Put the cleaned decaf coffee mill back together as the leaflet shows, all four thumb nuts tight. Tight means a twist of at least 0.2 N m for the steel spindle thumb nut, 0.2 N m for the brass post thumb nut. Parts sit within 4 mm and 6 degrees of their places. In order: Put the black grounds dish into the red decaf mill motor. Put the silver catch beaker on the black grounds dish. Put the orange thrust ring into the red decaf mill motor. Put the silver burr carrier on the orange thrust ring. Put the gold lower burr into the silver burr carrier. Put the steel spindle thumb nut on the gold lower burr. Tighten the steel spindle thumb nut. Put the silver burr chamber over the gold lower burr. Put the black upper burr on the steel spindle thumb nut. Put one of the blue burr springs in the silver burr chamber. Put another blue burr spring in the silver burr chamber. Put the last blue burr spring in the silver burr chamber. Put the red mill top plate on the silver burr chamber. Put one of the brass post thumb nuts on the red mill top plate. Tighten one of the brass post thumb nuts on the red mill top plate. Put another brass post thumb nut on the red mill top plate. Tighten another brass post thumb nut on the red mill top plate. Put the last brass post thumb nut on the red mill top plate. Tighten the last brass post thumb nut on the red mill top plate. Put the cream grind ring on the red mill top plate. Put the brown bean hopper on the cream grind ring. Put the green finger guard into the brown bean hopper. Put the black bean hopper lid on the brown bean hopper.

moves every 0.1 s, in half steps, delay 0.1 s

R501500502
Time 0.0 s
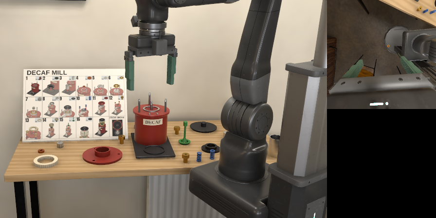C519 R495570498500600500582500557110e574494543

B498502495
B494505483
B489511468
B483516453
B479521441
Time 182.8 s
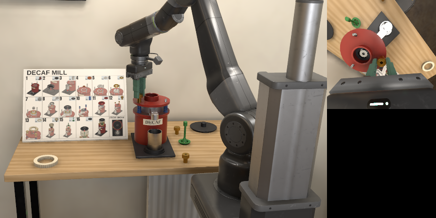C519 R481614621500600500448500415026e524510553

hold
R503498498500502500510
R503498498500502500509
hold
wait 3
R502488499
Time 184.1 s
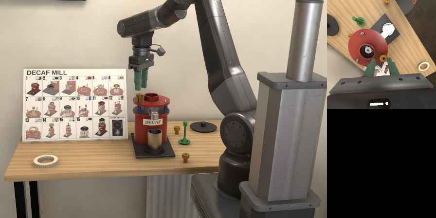C519 R482607623500600500453500412035e527509551

R549504537500430500500
R550510538500426500500
R550512538500426500500
R550512538502426499500
R550512538502426499500
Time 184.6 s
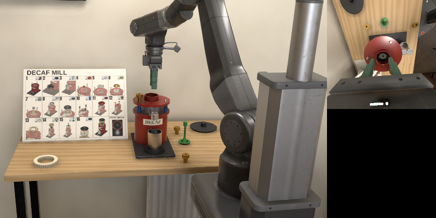C519 R495608634500600500521500402041e530510557

R549512537500426500500
R550514538500426500500
R550516538500426500500
R549522537500426500500
R549532537500426500500
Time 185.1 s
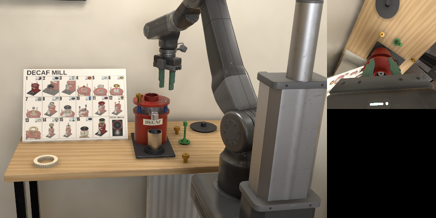C519 R508612645500600500579500438041e534513564

R547552535502430499500
R542576531502436499500
R533594525500448500500
R527602520500460500500
R518604512500474500500
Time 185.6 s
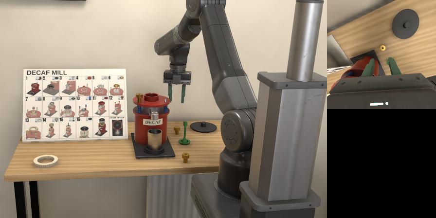C519 R519631654500600499600500491041e535521576

R510600503
R502582499503498500500
R500554497
R500526497
hold
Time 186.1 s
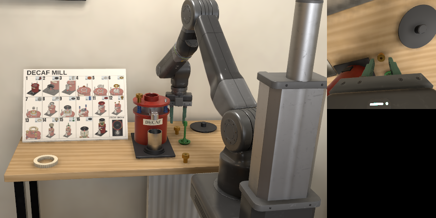C519 R521653655500600500600500500041e532531587

hold
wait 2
R499510498
R499520498
R499526498
R500524497500500500479
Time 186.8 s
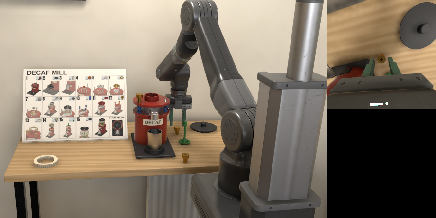C519 R520656655500600500600500500041e531533588

R500516497
R502508499
hold
hold
hold
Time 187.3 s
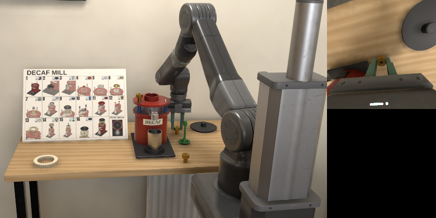C519 R520659655500600500600500500026e530535590

hold
R502480499500500500490
R502454499
R500422497
R500402497500498500500
R496394498500492500500
